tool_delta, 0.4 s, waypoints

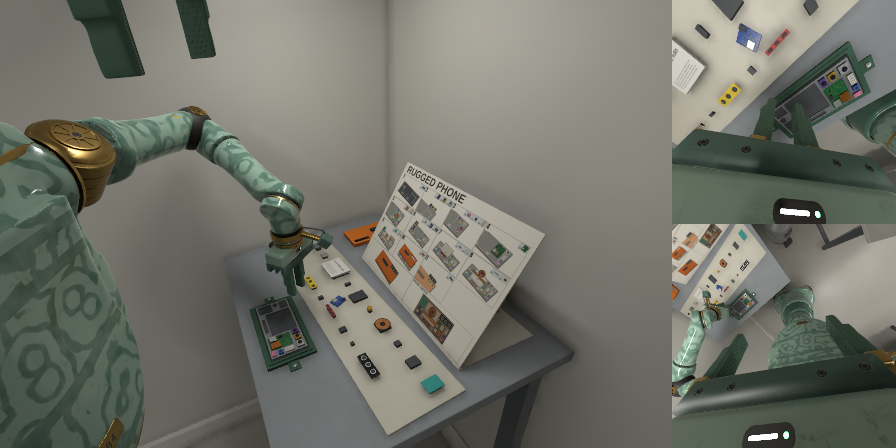R -121 6 277, 0 100 0, -5 0 -100, 110. L -136 516 623, -1 100 -1, -49 -1 -87, 24. Base. Camera 603, -4 50 87, 100 8 0

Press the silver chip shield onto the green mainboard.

R500500500 L466381503501500444500 B500500500
